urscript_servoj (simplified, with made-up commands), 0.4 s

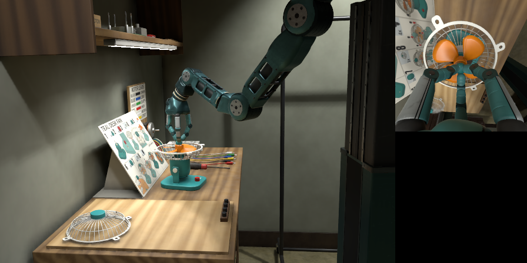R joints 47 35 83 10 -79 166, 463 -376 190, 0 1 -100, -86 51 1, 10, tips 0 -13 153, 11 6 153, -12 7 153. Torso joints 817. Base. Camera 383 1102 495, 1 -98 -19, -100 0 -3
servoj([0.8129, 0.6049, 1.4429, 0.1790, -1.3795, 2.8965])
rq_move(239)
set_thumb([0.000, -0.013, 0.153])
set_index([0.011, 0.006, 0.153])
set_middle([-0.012, 0.007, 0.153])
set_torso([0.817])
set_base([0.000, 0.000, 0.0000])

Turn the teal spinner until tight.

servoj([0.8690, 0.6566, 1.3686, 0.4811, -1.5089, 2.4372])
rq_move(241)
set_middle([-0.011, 0.006, 0.152])
set_base([0.000, 0.000, -0.0002])
